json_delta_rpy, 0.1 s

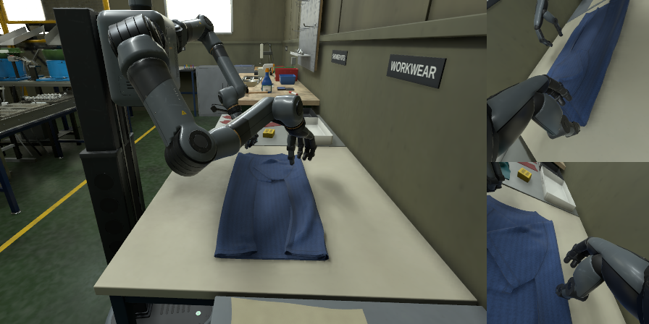R 528 -70 902, -1 -1 -100, 72 69 -1, 48, tips 17 15 124, 26 79 125, 6 79 125, -15 79 121. L 366 223 861, 0 0 -100, -67 75 0, 48, tips 17 -15 124, 26 -79 125, 6 -79 124, -15 -79 121. Base. Camera 252 -954 1268, 9 92 -39, 99 -10 -1

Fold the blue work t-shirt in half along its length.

{"right": {"position": {"x": 5.4, "y": 23.9, "z": -1.2}, "rotation": {"roll": 0.1, "pitch": 0.0, "yaw": 2.2}, "grip": 0.49}, "left": {"position": {"x": 1.6, "y": -0.4, "z": -0.4}, "rotation": {"roll": -0.2, "pitch": -0.1, "yaw": -3.1}, "grip": 0.49}}
